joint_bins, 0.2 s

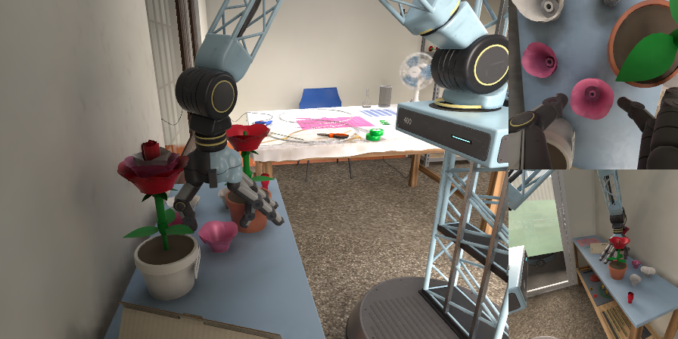R joints 0 45 21 101 -33 44 -136, 715 139 866, -1 -14 -99, -100 6 0, 89, tips 0 -58 176, 30 122 159, 0 54 178, -30 125 157. Torso joints 510. Camera 721 787 1213, -13 -93 -34, -99 15 -4

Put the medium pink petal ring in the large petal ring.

127 131 127 128 126 126 129 128 128 134 128 128 128 128 128 127 128 128 128 128 128
